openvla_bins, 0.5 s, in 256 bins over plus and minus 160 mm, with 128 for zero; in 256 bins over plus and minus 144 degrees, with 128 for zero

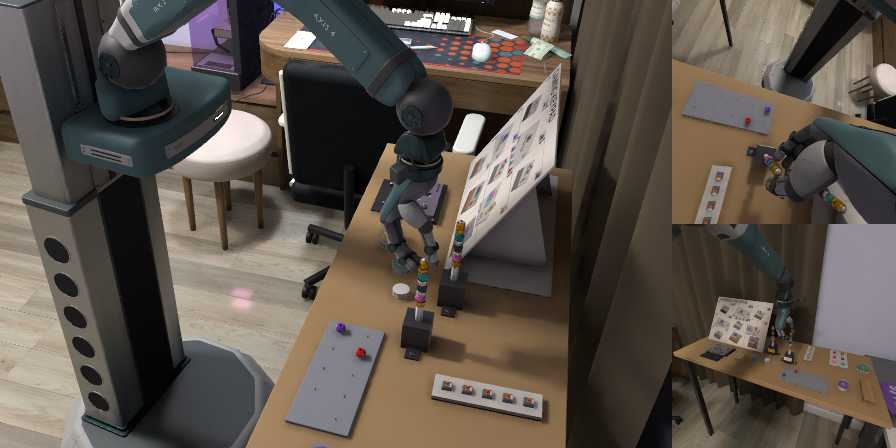R 130 53 1061, 41 90 12, -57 15 81, 22, tips 15 28 124, 24 65 125, 7 65 125. Camera 828, 1 -81 -58

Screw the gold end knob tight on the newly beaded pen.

127 128 126 128 128 128 17 128 136 128 128 121 128 128 121 128
